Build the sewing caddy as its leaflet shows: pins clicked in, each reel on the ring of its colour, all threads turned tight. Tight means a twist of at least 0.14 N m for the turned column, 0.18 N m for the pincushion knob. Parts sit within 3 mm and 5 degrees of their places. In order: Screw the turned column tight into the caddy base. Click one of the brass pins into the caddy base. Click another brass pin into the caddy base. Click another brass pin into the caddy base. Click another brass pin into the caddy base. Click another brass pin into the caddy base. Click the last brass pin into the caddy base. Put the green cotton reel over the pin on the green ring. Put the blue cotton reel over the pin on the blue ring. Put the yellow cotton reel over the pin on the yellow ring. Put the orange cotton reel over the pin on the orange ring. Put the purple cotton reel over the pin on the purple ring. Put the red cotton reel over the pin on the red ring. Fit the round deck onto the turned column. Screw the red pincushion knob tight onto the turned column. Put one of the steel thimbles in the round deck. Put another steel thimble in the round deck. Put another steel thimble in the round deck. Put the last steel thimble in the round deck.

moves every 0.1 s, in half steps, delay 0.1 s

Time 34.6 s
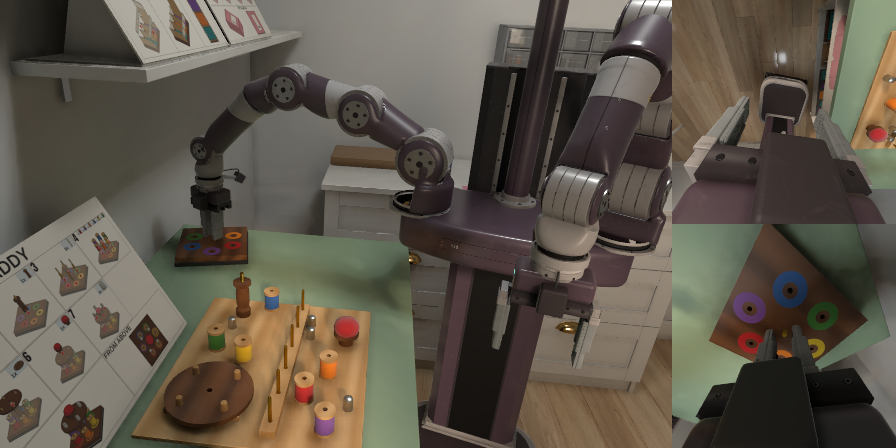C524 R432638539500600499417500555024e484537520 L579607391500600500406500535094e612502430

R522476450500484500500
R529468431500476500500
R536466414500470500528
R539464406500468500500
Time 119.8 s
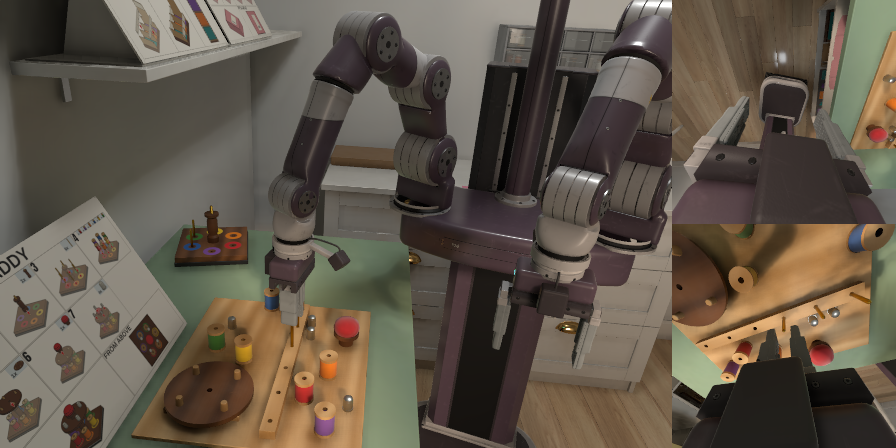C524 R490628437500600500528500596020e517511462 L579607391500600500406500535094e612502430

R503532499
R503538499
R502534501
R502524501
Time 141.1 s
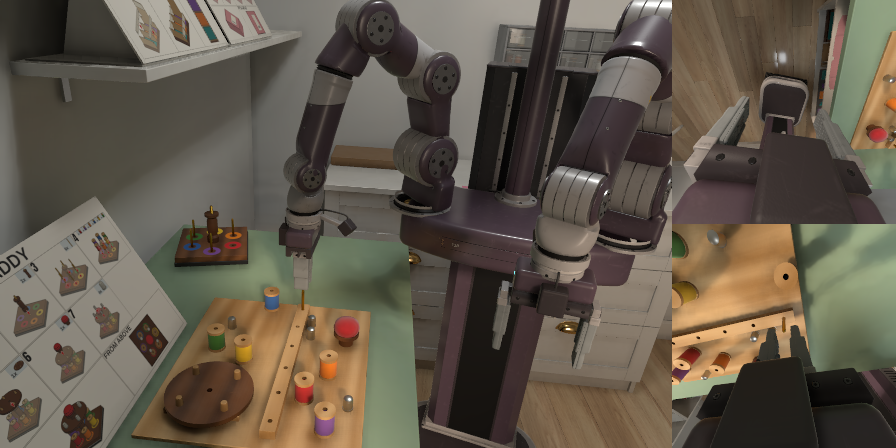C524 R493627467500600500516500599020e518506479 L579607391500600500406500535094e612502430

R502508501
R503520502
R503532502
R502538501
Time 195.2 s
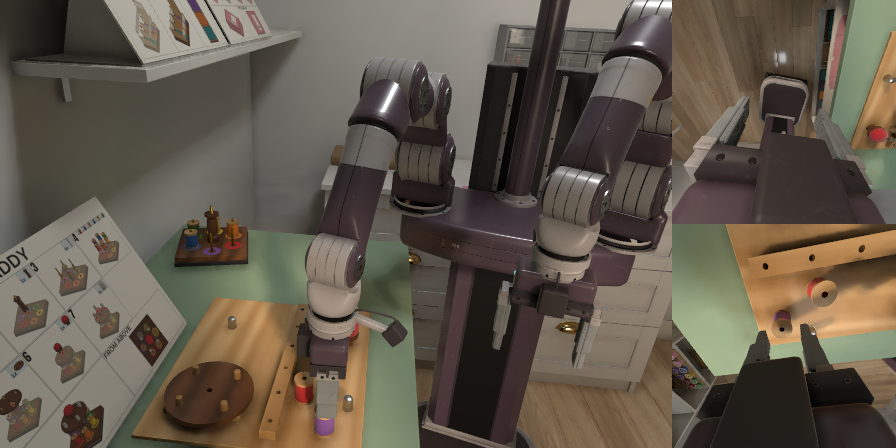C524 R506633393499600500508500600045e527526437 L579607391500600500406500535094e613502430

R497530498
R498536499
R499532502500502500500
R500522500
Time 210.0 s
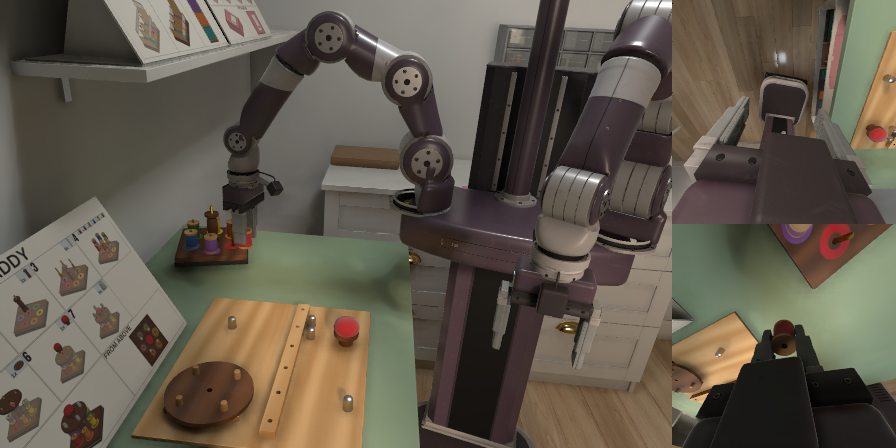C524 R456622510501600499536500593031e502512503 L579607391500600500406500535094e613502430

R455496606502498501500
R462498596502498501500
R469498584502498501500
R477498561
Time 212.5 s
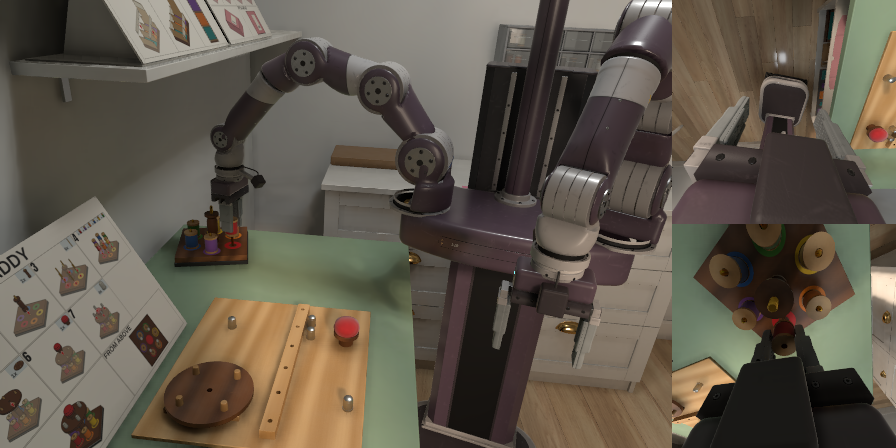C524 R445632535500600500534500594031e492526517 L579607391500600500406500535094e613502430

R503536499
R503526499
R502512501
hold
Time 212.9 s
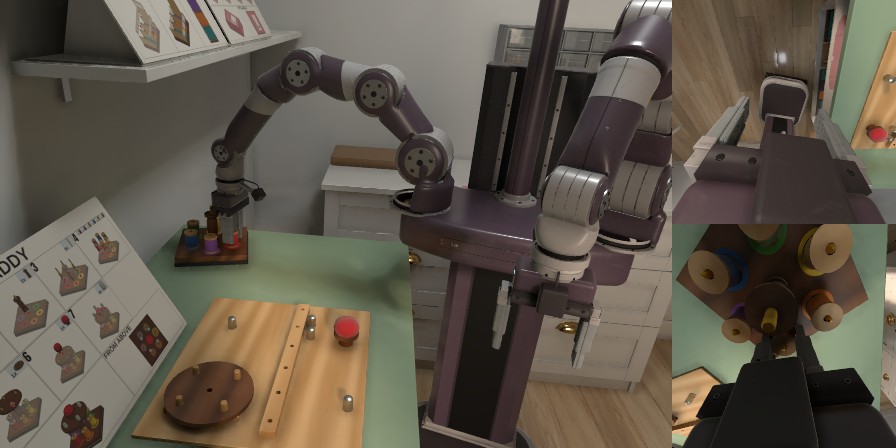C524 R445637534500600500534500594031e491529518 L579607391500600500406500535094e613502430

hold
hold
R502502501500500500510
R502502501500500500509
hold
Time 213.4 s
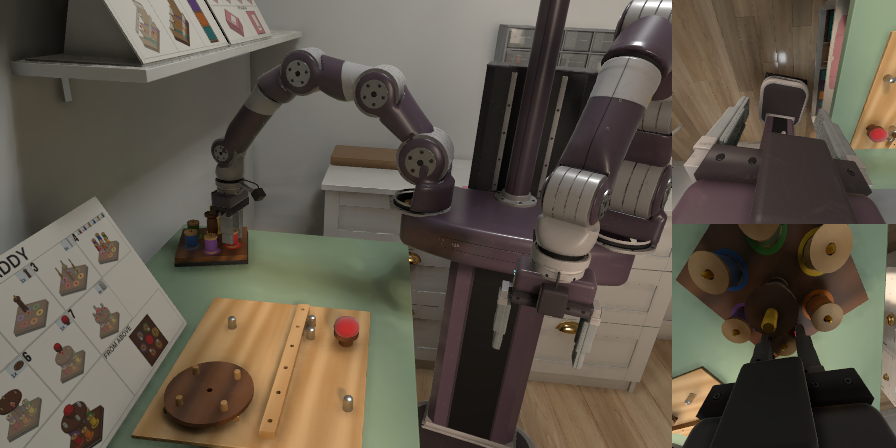C524 R445638534500600500534500594041e490530518 L579607391500600500406500535094e612502430

hold
R503488499
R503478499
R503468499
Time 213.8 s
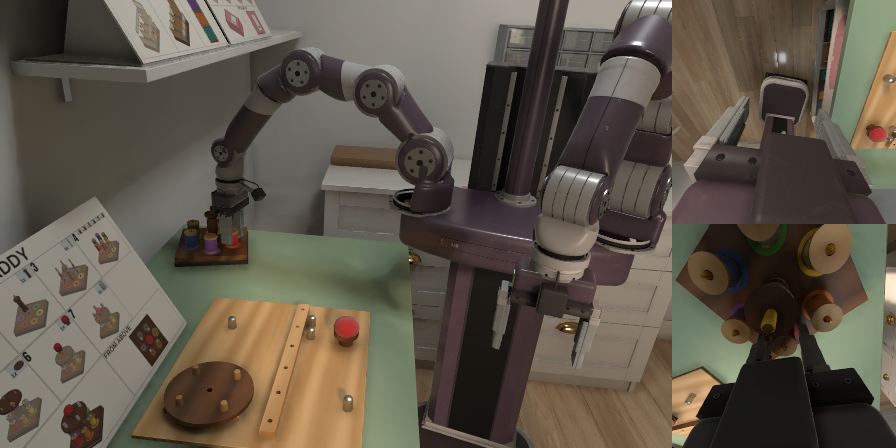C524 R445636534499600500534500594040e491529518 L579607391500600500406500535094e613502430

R503464499
R504464490
R507468476
R512470453500498500500
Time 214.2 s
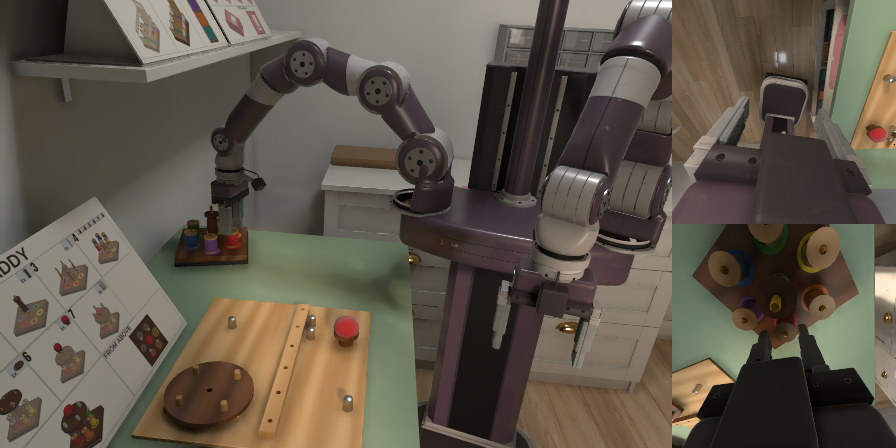C524 R446629532499600500534500594040e494523515 L579607391500600500406500535094e613502430

R519472427500496500500
R520476407
R518484394498494499500
R520494388498494499540
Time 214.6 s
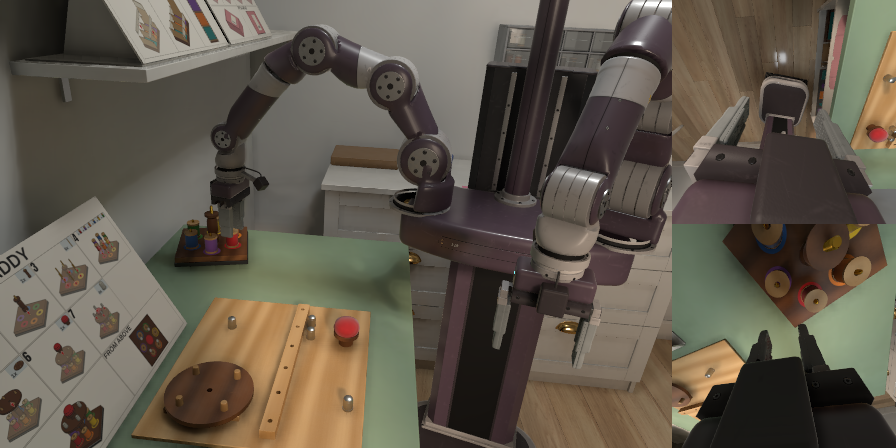C524 R449625517499600501532499595040e497518508 L579607391500600500406500535094e613502430

R518498387498494499540
R518500387498492499540
R520502388498492499516
R521504386498494499500
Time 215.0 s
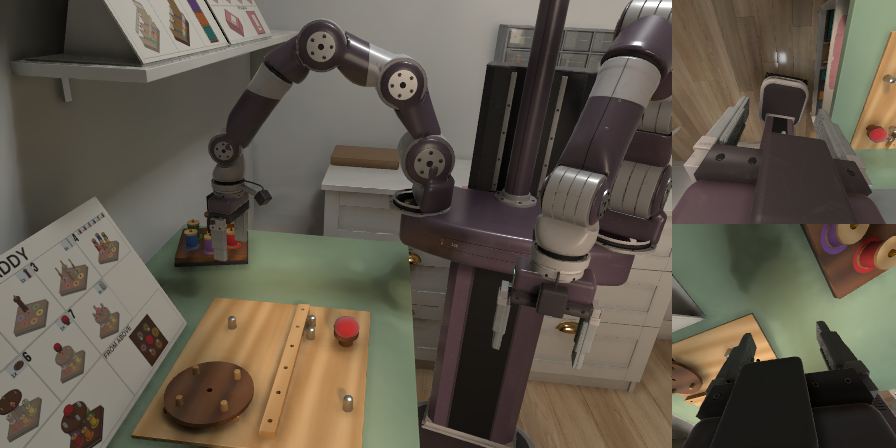C524 R453625491500600501526499596094e499515492 L579607391500600500406500535094e612502430

R521504386498494499500
R521506386497492501500
R521508386497492501500
R521508386498494499500
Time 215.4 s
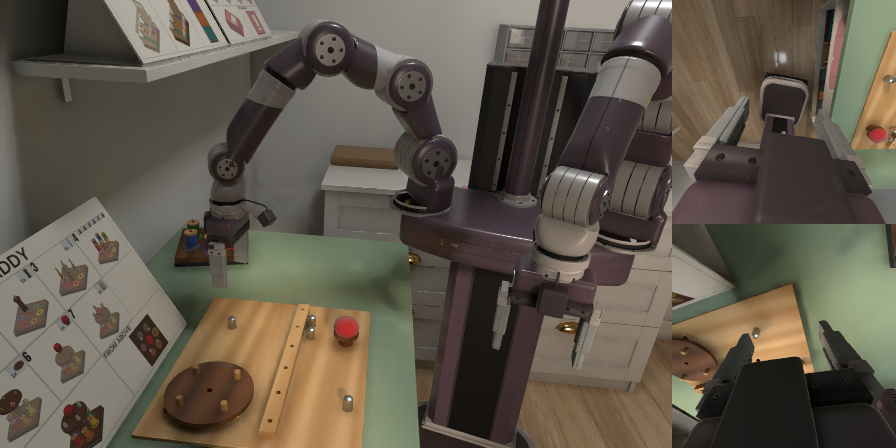C524 R457626470500600501522499598094e500515482 L579607391500600500406500535094e612502430

R521508386498494499500
R520508388497494501500
R523508387497492501500
R523508387497492501500
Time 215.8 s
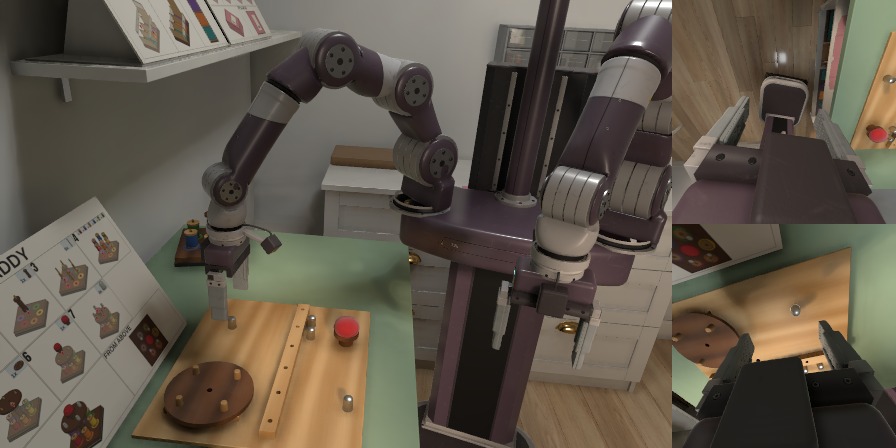C524 R461628446500600502518499598094e502518469 L579607391500600500406500535094e612502430

R521510386497494501500
R518512387497494501500
R519514389498494499500
R518514398
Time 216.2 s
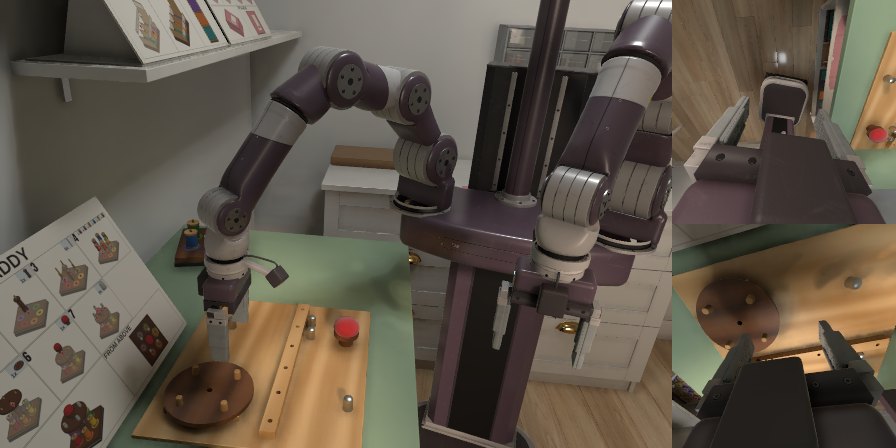C524 R465631423500600502513498599094e504524456 L579607391500600500406500535094e613502430

R515514415497496501500
R511512441
R507510469497498501500
R503508488
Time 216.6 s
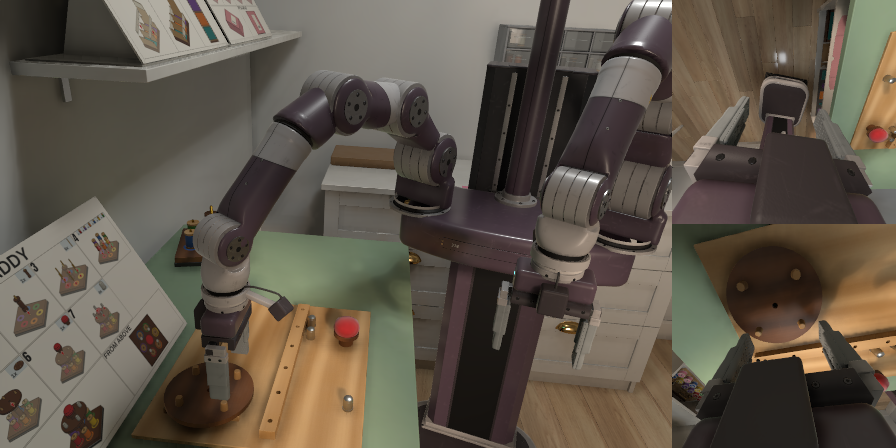C524 R468634407500600501511499599094e506532446 L579607391500600500406500535094e613502430

R502506497
R500504500
hold
R502498501
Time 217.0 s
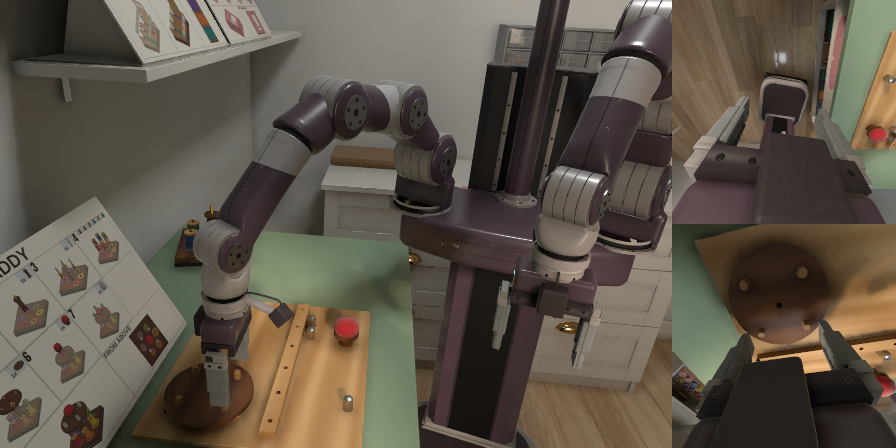C524 R468636406500600501511499599094e505534445 L579607391500600500406500535094e613502430

hold
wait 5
R502510501
R502522501
R502528501
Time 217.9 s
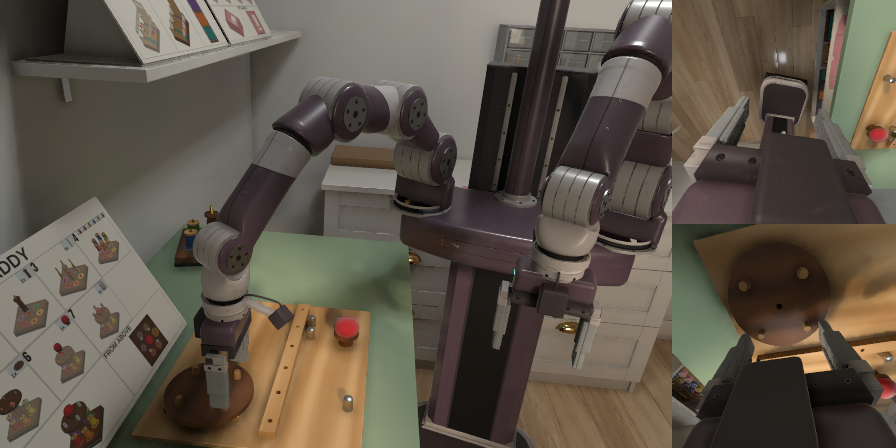C524 R468638406500600501511499599094e505535445 L579607391500600500406500535094e613502430

R502526501
R502516501
hold
hold
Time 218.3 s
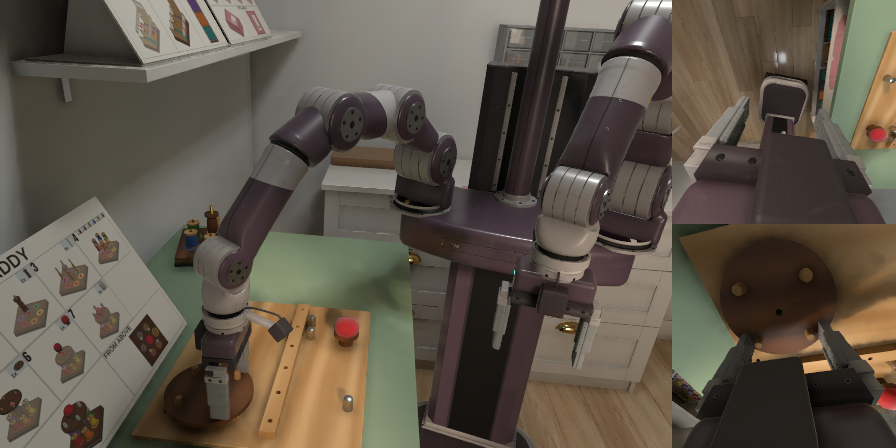C524 R468642406500600501511499599094e504538444 L579607391500600500406500535094e613502430

R502500501500500500460
R502500501500500500460
R503500502500500500460
R503500502500500500490
R503500502500500500490
R503500502500500500490
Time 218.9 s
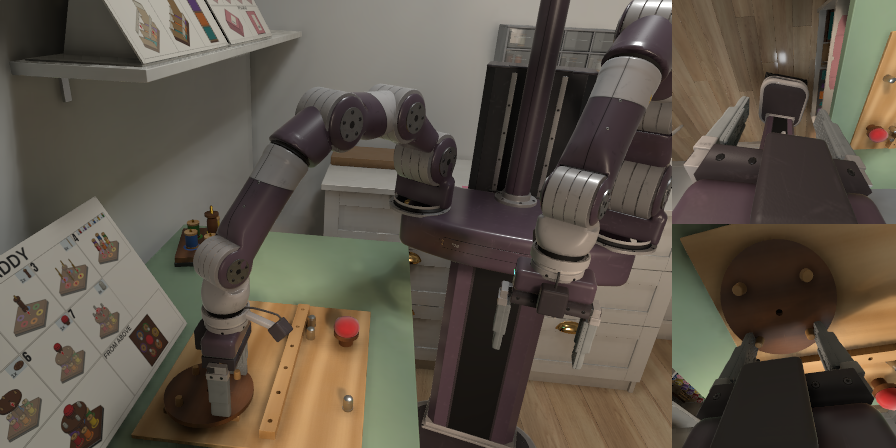C524 R468642406500600500511500599082e504538444 L579607391500600500406500535094e613502430

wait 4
R503494502
R502486504
R498480518
R499478537500498500500
R495472561
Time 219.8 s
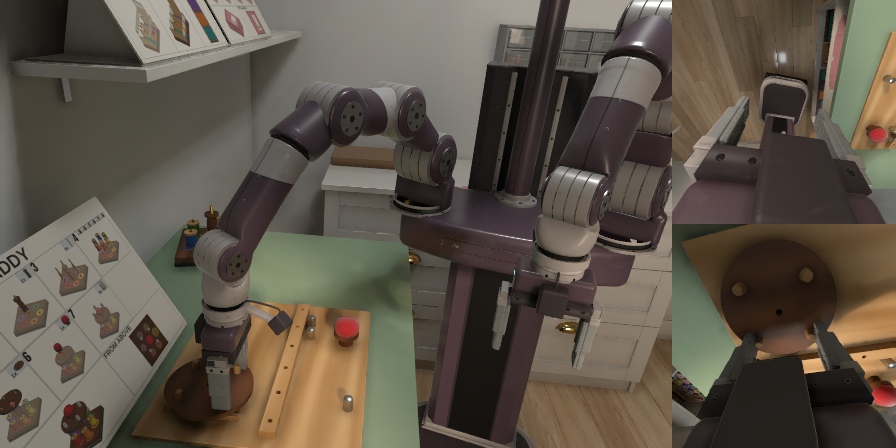C524 R467639410500600500510500599082e504535446 L579607391500600500406500535094e613502430

R492464582500496500500
R490462597500496500500
R487462605502494501500
R485462604503494499500
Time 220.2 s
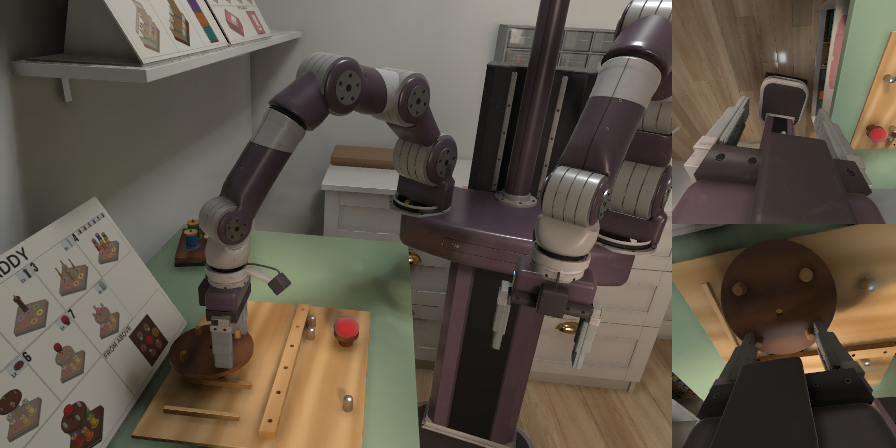C524 R465632429500600499507501600082e503524458 L579607391500600500406500535094e613502430

R485464604503494499500
R486464607503494499500
R486464607502494501500
R485464608502494501500
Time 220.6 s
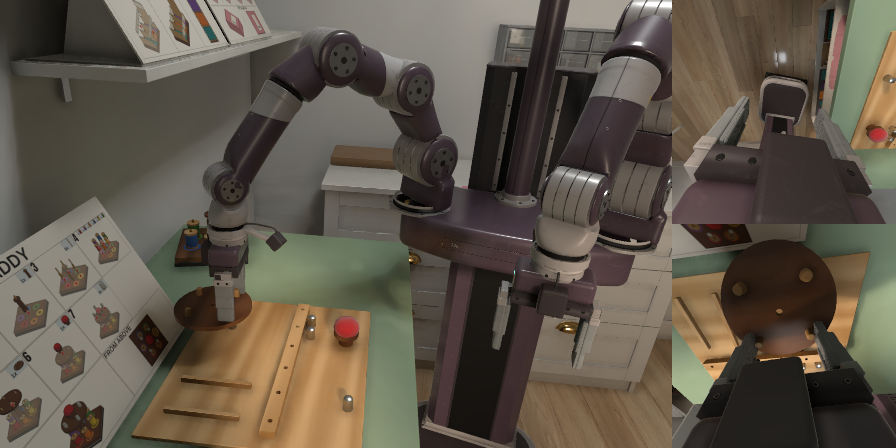C524 R461625450500600499502501600082e503516471 L579607391500600500406500535094e613502430

R483466607503494499500
R483468607503494499500
R482468606502494501500
R481470608502494501500
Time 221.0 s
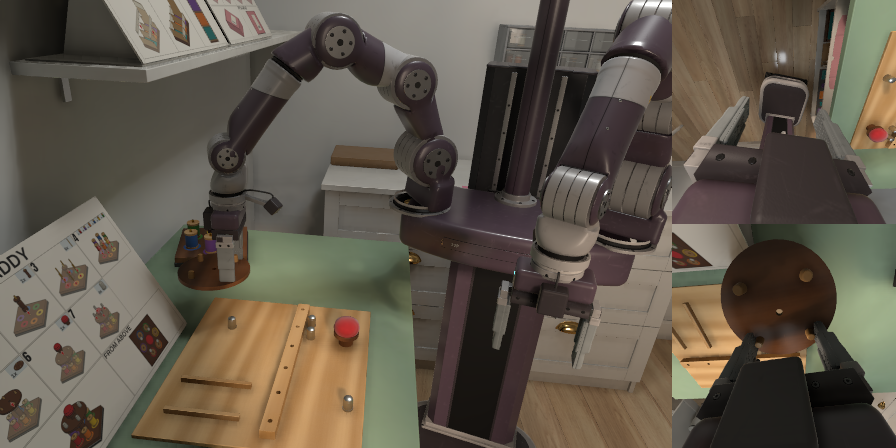C524 R457619472500600499498501600082e504511484 L579607391500600500406500535094e612502430

R482472609503494499500
R479474610504494500500
R478476608503494502500
R478478608502494501500
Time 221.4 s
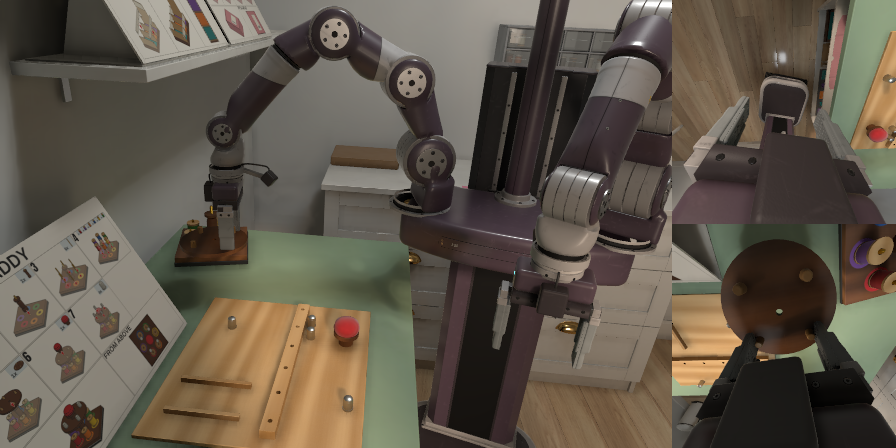C524 R453614492500600500494500600082e504509492 L579607391500600500406500535094e613502430

R477480610502494501500
R477484610502494501500
R477488610502494501500
R475494609503494499500
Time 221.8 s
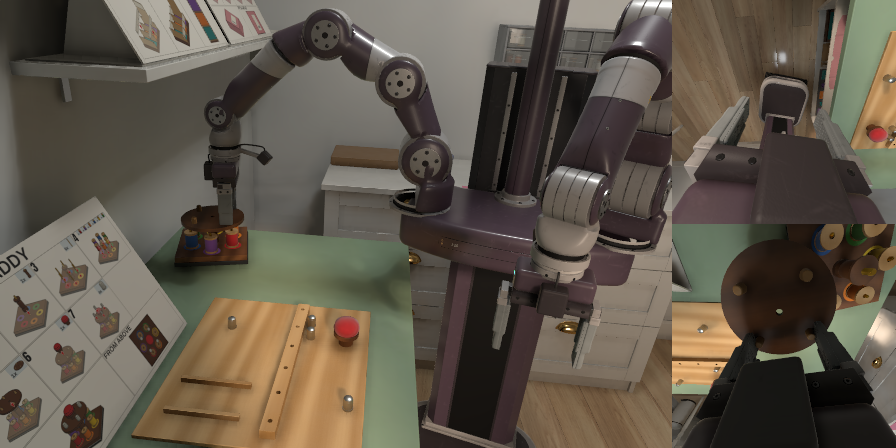C524 R448611514500600499490501599082e502510503 L579607391500600500406500535094e613502430

R476500607503494499500
R476502596
R481504580503496502500
R489502556
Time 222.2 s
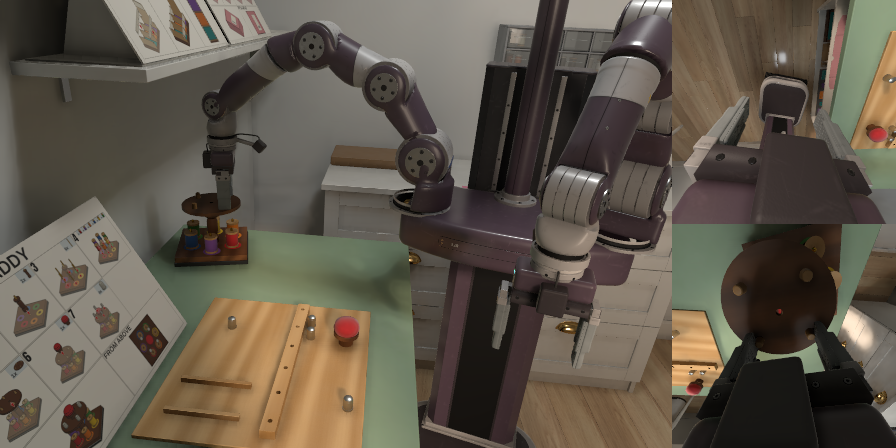C524 R442612537501600500486500599082e497518516 L579607391500600500406500535094e613502430

R492502535
R497502517
R499502506
hold
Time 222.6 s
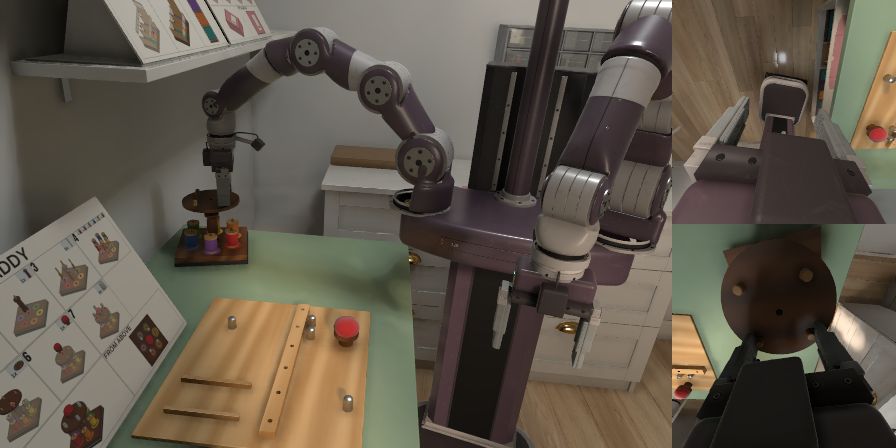C524 R440613541501600501485499599082e495520518 L579607391500600500406500535094e613502430

R503500499
hold
hold
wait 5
R503502499498500503500
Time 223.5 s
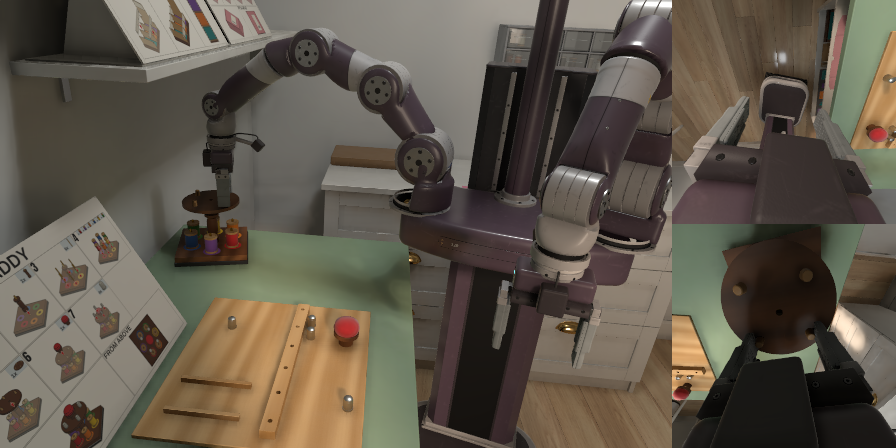C524 R440613541501600501485499599082e495520518 L579607391500600500406500535094e613502430

R501506498
R501506498498502503500
R502506501
R502508501
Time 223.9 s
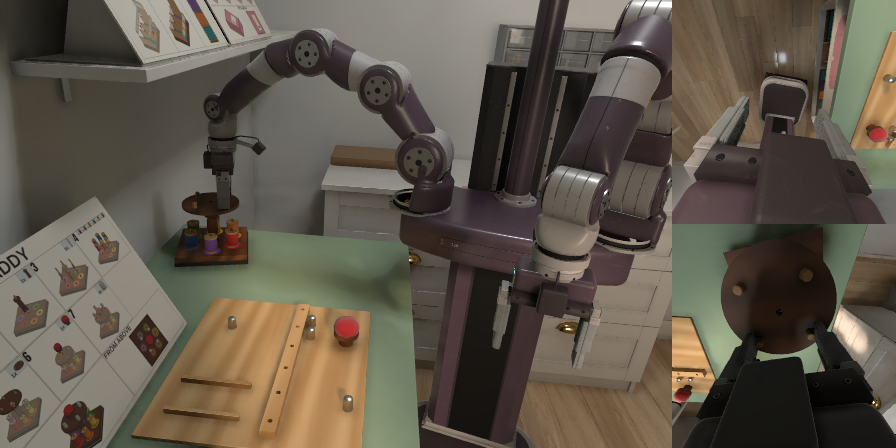C524 R440615541499600499486500599082e495520519 L579607391500600500406500535094e613502430

R503506499
R503502499
hold
hold
R502502501
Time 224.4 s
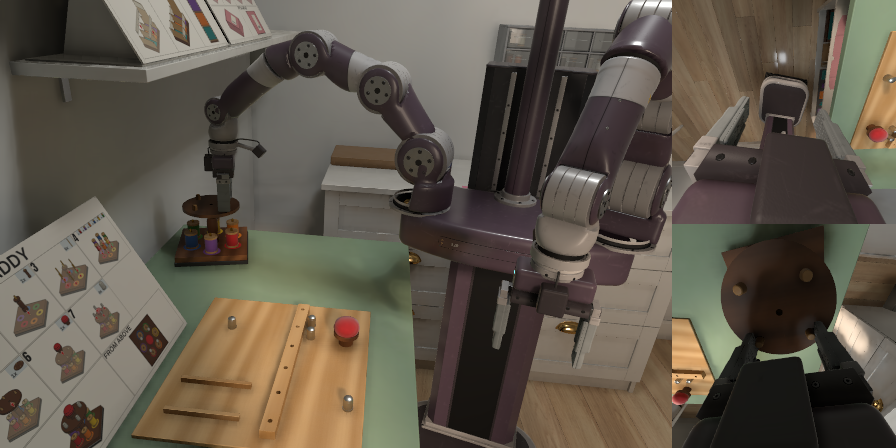C524 R440616541499600499486500599082e495521519 L579607391500600500406500535094e613502430

R502508501
R502512501
R503512499
R503510499
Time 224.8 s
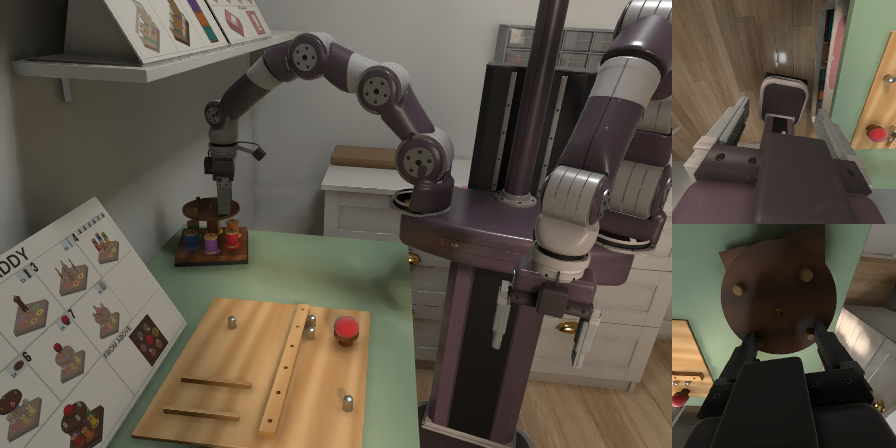C524 R440619541499600499486500599082e494522519 L579607391500600500406500535094e613502430

R503508499
R502504501
hold
hold
R503500499500500500512
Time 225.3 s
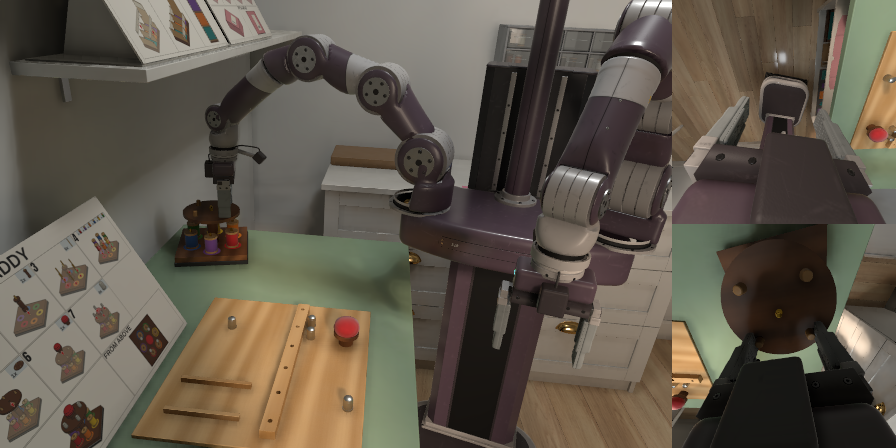C524 R440620541499600499486500599082e494523519 L579607391500600500406500535094e613502430

hold
hold
hold
R502492501
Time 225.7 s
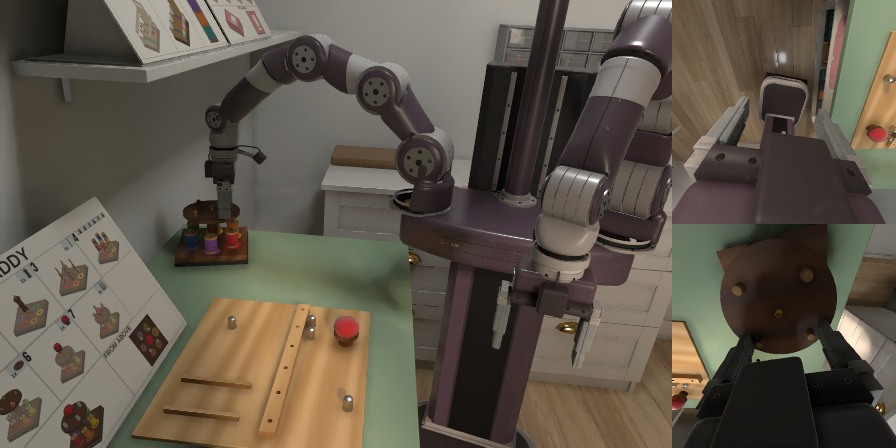C524 R440620541499600499486500599094e494523519 L579607391500600500406500535094e613502430

R502482501
R507476497
R512476488500498500500
R523478474500494500500
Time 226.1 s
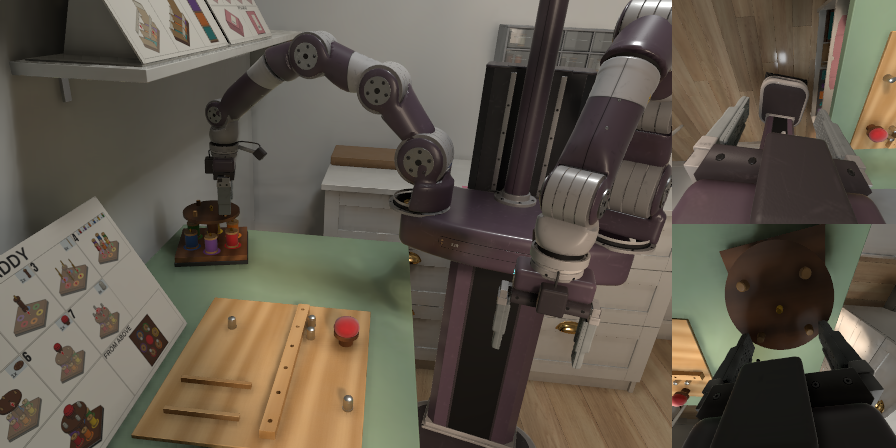C524 R441616540499600499485500599094e496520518 L579607391500600500406500535094e613502430

R538482458500488500500
R551488440500480500500
R562494423501474498500
R565500413501470498472
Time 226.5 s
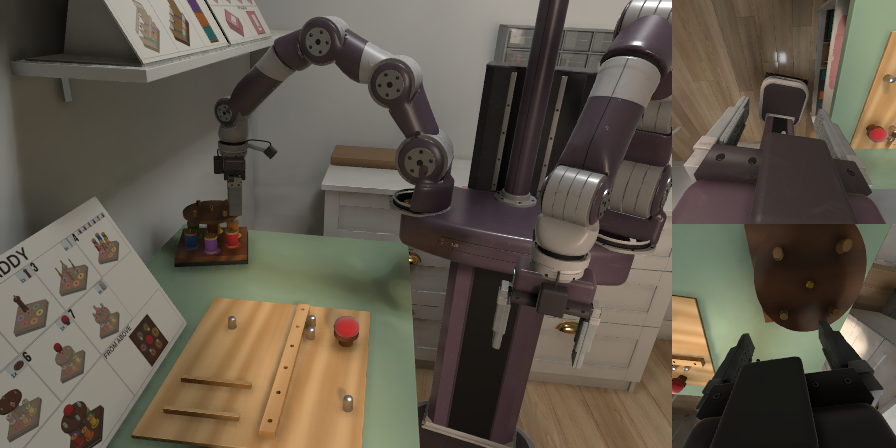C524 R449614531498600500475500597094e501514514 L579607391500600500406500535094e613502430

R566506412499466497500
R566508412498466499500
R566510412498466499500
R567510410498466499500
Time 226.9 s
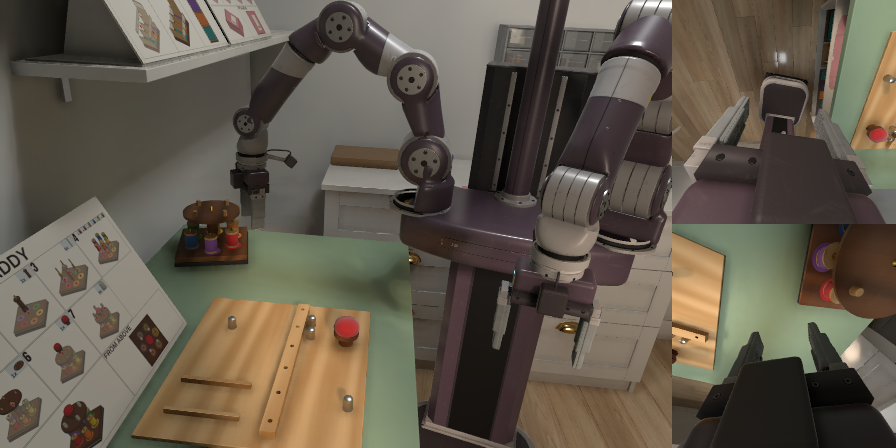C524 R463616512498600500453499588066e509507505 L579607391500600500406500535094e612502430

R567510410499466497500
R566510409499466497500
R565510411498466499500
R566512412498466499500
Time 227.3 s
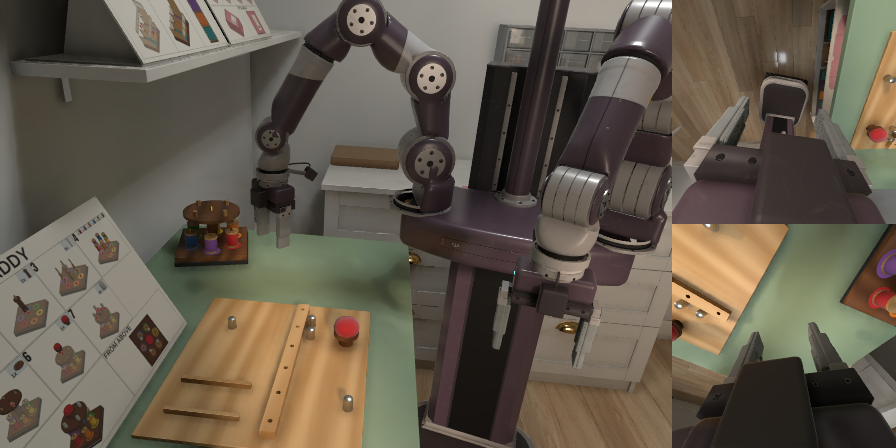C524 R478618491499600501430499572066e518503493 L579607391500600500406500535094e612502430

R569512411498464499500
R567512410498464499500
R567514410497466498500
R567514410497468498500
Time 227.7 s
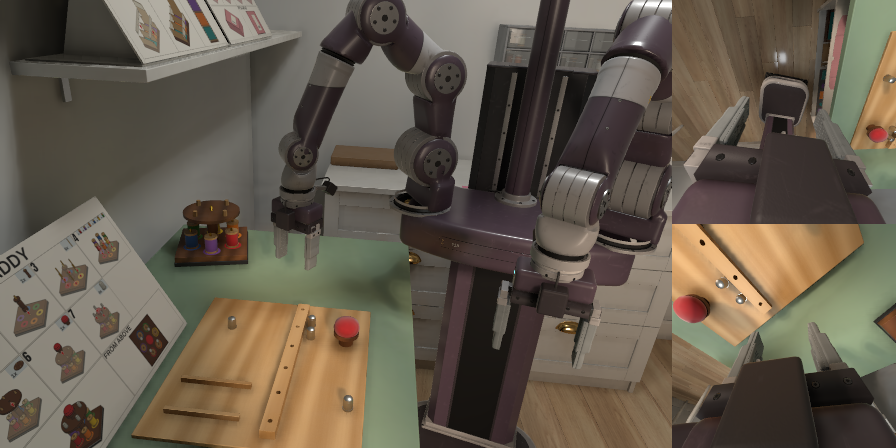C524 R492621473499600501414499552066e523502484 L579607391500600500406500535094e612502430

R568516413498468499500
R570518414498468499500
R570520416497470498500
R567520426498476496500
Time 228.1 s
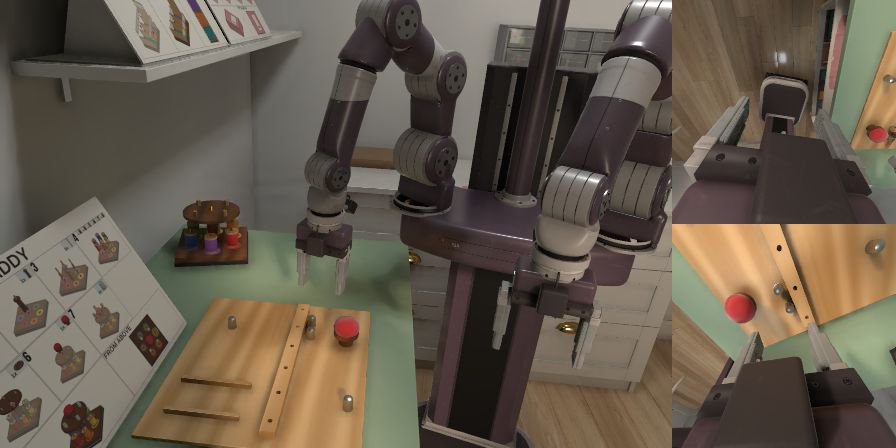C524 R507625455499600501405499531066e528504473 L579607391500600500406500535094e612502430

R555518442497480498500
R537516459497486498500
R521514478
R509510489498498499500
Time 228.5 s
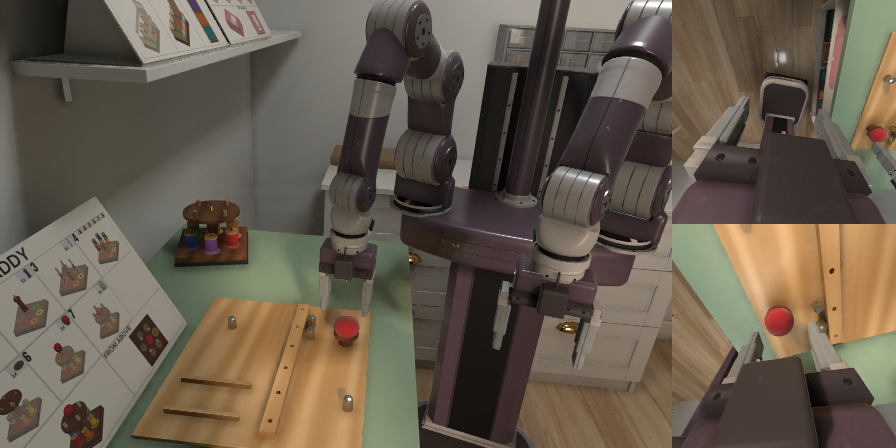C524 R515629447500600501402499522066e530506466 L579607391500600500406500535094e612502430

R504508498
hold
hold
hold
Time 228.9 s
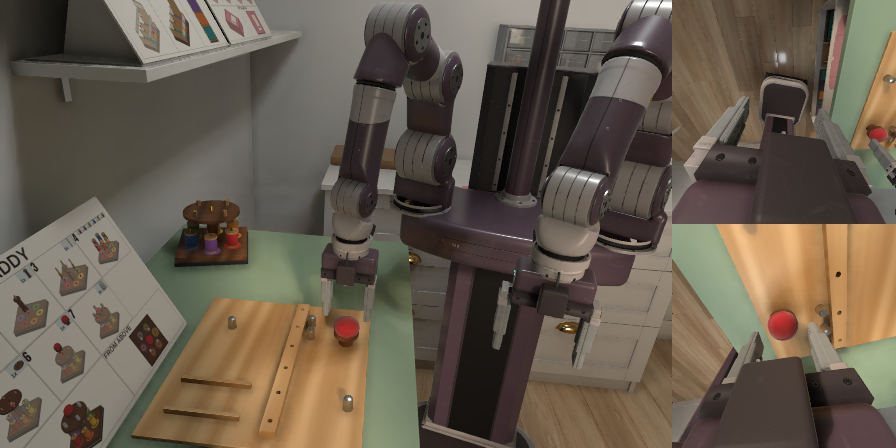C524 R515630446500600501402500521066e530507465 L579607391500600500406500535094e612502430

R503506499
R506516499
R506528499500498500500
R503538499
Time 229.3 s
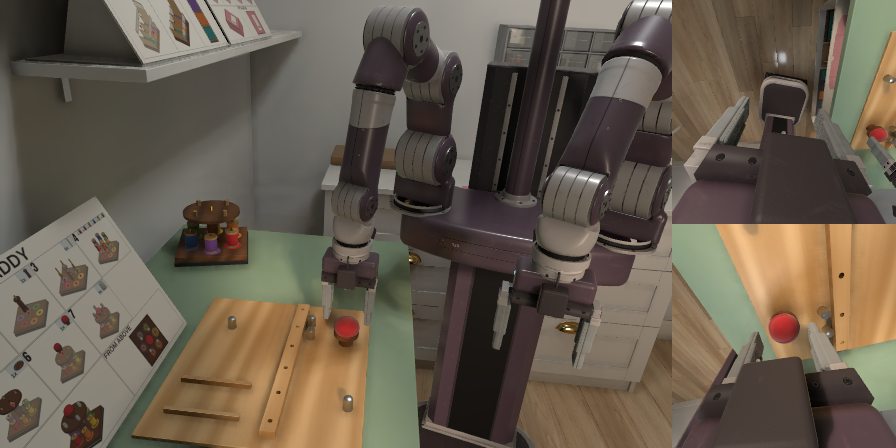C524 R515634446500600501402500521066e528510462 L579607391500600500406500535094e612502430

R502542501
R502540501
R502532504
R502522501
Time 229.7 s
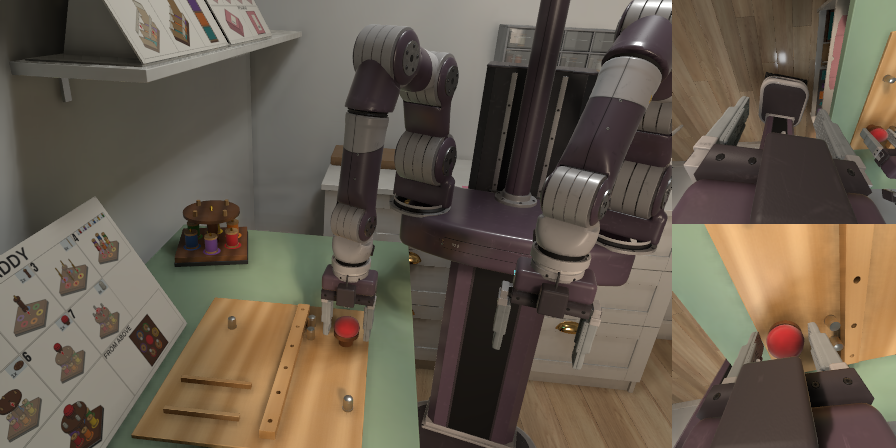C524 R515642446500600501402500520066e525515458 L579607391500600500406500535094e612502430

hold
hold
hold
R502498501500500500460
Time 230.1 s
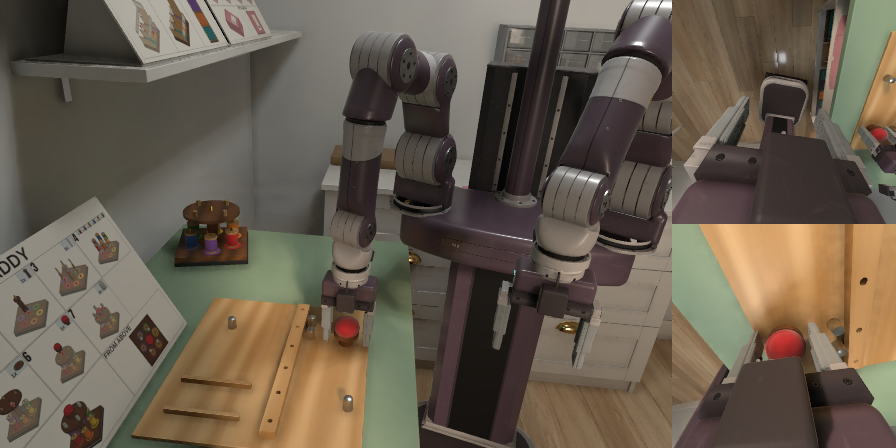C524 R516644446500600501402500520066e524518457 L579607391500600500406500535094e612502430

R502498501500500500460
R501500503500500500460
R501500503500500500490
R502500501500500500490
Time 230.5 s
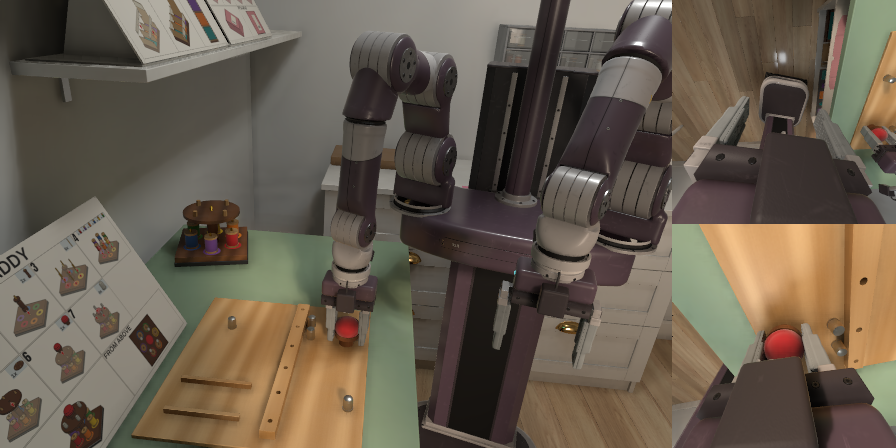C524 R516644446500600501402500520048e524518457 L579607391500600500406500535094e612502430

R502500501500500500490
hold
hold
hold
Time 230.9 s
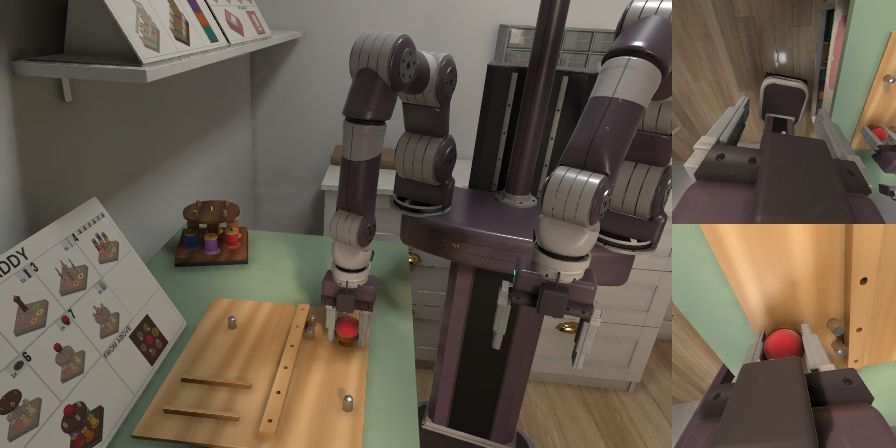C524 R516644446500600501402500520048e524518457 L579607391500600500406500535094e612502430

hold
R502498501
R502488501e502492504 L502488501e500490500
R502474501e502476504 L502474501e500476500
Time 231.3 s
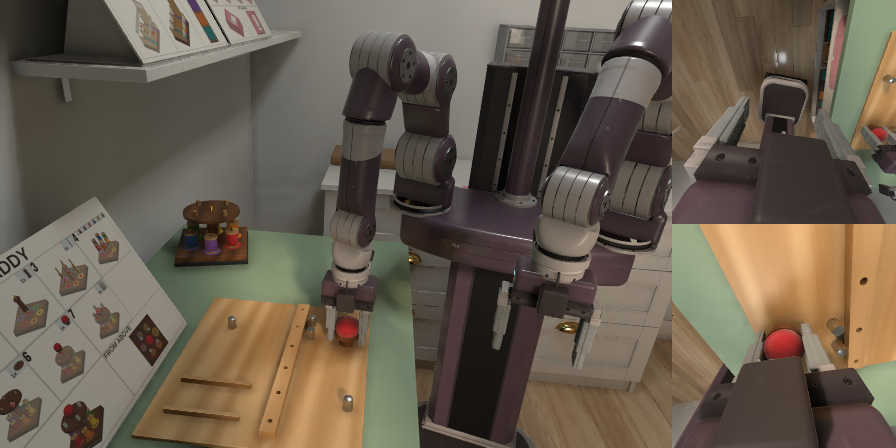C524 R516643446500600501402500520048e524517457 L579606391500600500406500535094e613502430

R501464503e499466502 L503464502e500466500
R501468503e498470499 L502468504e498468499
R502480501e498482499 L502480501e498480499
hold
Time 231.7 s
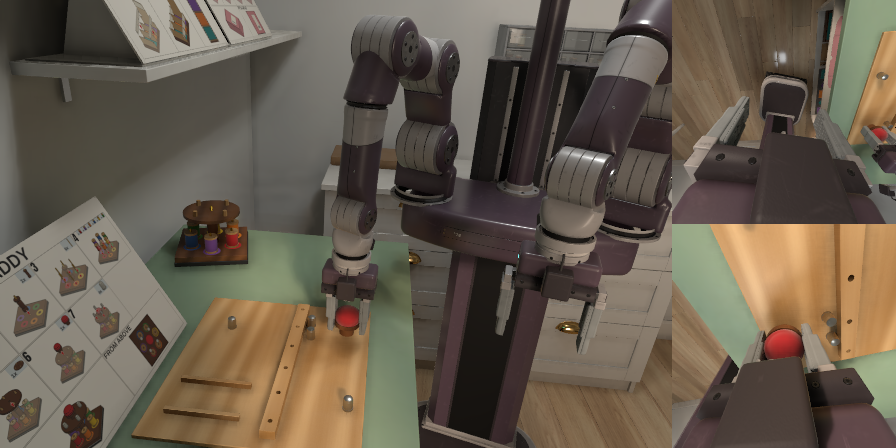C524 R515637446500600501402500520048e524512457 L579600391500600500406500535094e613496430

hold
hold
hold
R494494510499498502500
